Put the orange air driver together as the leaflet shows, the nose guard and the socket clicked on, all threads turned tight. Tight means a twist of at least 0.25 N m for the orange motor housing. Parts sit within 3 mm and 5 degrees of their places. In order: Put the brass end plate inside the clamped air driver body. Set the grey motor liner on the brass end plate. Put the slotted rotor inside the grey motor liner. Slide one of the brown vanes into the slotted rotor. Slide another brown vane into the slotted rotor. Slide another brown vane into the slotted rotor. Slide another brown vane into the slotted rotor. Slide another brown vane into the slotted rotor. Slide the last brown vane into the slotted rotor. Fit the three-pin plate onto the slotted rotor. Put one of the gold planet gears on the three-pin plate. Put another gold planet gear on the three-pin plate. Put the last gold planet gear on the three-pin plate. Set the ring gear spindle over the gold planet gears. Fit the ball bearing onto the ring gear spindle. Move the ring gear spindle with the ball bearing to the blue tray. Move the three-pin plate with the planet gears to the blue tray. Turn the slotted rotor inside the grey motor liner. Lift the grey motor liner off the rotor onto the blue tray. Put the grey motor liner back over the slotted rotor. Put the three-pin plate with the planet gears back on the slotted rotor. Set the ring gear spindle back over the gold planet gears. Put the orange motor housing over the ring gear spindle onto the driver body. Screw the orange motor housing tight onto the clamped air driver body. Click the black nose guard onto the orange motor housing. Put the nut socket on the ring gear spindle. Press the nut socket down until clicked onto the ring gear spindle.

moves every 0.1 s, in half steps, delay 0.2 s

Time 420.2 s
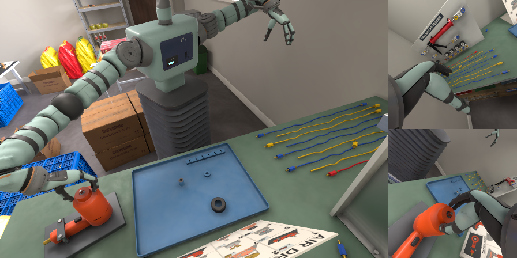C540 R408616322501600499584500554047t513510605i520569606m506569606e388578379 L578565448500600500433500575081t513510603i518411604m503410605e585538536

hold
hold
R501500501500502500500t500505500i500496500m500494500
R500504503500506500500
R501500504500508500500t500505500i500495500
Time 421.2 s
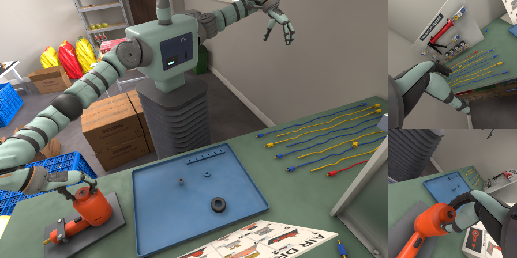C540 R408617322500600500590500543035t512514605i520562606m506562606e387579381 L578565449500600500433500575081t513510603i518411604m503410605e585538536

R499498501500578500500t502515497i499494498m499492497
R499498501499592499500i499493498
R499496501499596499500t502515497i499491498m500491498
R499496501500596497500
R500496503499596499500e462510551
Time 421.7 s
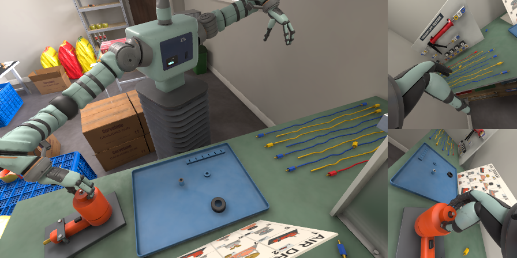C540 R408617322499600500597501474033t513516604i521561605m505562605e373587393 L578565449500600500433500575081t513510603i518411604m503410605e585538536

R500496503500596500500
R500496503500596500500e478488523
R500496503499596499500
R500496503499598499500e498478491
R501496504500598500500
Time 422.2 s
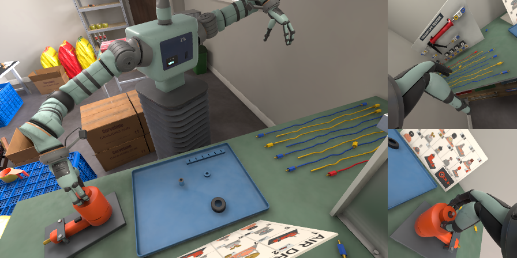C540 R408617322499600501539501408033t512516604i521561605m505562606e363587405 L578565449500600500433500575081t513510603i518411604m503410605e585538536

R501496504500596500500
R498496504500596500500
R500496506501598499500
R501496504501596501500t504514497i498491498
R498496504501580501500e549474447
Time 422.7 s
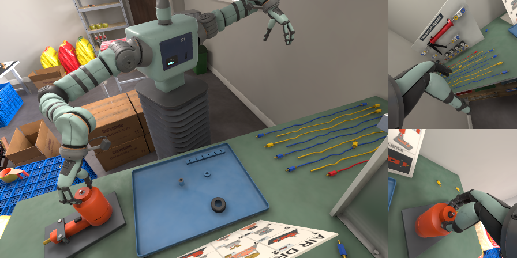C540 R408617322501600500450500413033t512516604i521561606m505562606e365578398 L578565448500600500433500575081t513510603i518411604m503410605e585538536

R498494504500562500500
R501494504500534500500
hold
R498494504501502499500
hold
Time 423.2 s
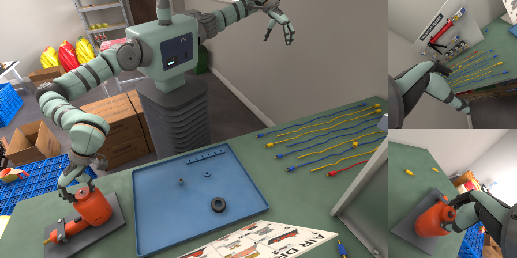C540 R408617322500600499412499453033t513516604i521561606m505562606e375571387 L578565448500600500433500575081t513510603i518411604m503410605e585538536

R501494504t501511498i498493499m500494498
Rt500504500i499498500m500498500
Rt500499500i500501500m500501500
R501492504t500499500i500501500m500501500
R501492504500498500500t500498500i500502500m500502500
R500492503500494500500t500498500i500502500m500502500
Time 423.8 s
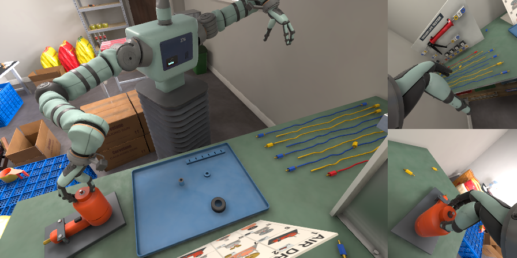C540 R408617322500600500411500453036t513515605i521563606m505563606e375571387 L578565448500600500433500575081t513510603i518411604m503410605e585538536

R500494503500488500500t500494500i500506499m500506499
R500496503500472500500t500496500
R500498503500452500500i499504500e473522527
R500498503500428500500m500501500
R500496503500408500500i499500500
